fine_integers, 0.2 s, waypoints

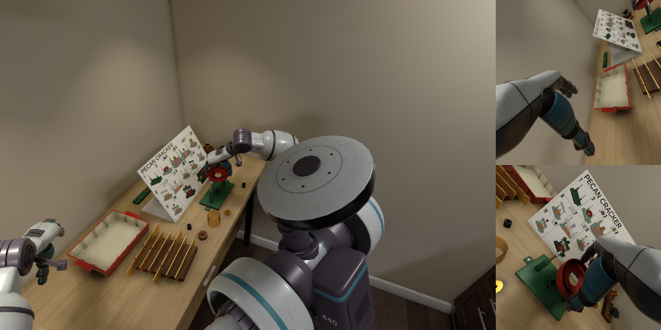R 694 -258 153, 14 -19 -97, 80 60 0, 63, tips 22 2 154, 22 115 155, 8 55 79. L 640 448 281, 27 13 -95, -80 59 -15, 119, tips 21 14 152, 30 -130 154, 6 -130 154. Base. Camera -61 406 1011, 51 -59 -63, -73 -68 6
69397,-25813,15339,13102,26091,-1611,6320,2164,153,15367,2175,11511,15515,849,5514,7865,63967,44813,28111,-13039,25223,-161,11900,2140,1354,15193,2993,-12965,15358,578,-13018,15446,0,0,0

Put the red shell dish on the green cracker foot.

69301,-25372,10401,13082,26084,-1557,4821,2186,1539,15450,2222,10245,15638,849,5523,7867,63963,44824,28106,-13039,25222,-161,11900,2134,1348,15194,2994,-12955,15362,578,-13005,15450,-11,-6,1
